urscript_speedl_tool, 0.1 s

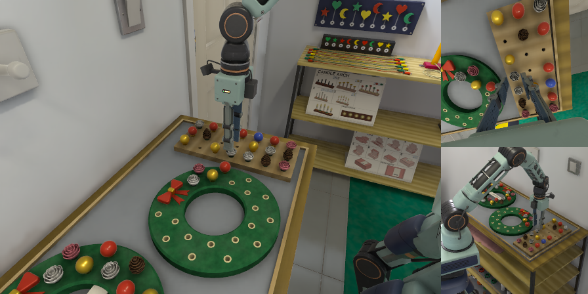R 34 388 565, 0 100 0, 39 0 92, 35. Base. Camera 471, 1 59 81, 100 -1 0

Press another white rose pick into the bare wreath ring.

speedl(in_tool([-0.001, -0.002, 0.093, 0.00, 0.00, 0.00]), a=5)
rq_move(189)
set_base([0.000, 0.000, 0.00])
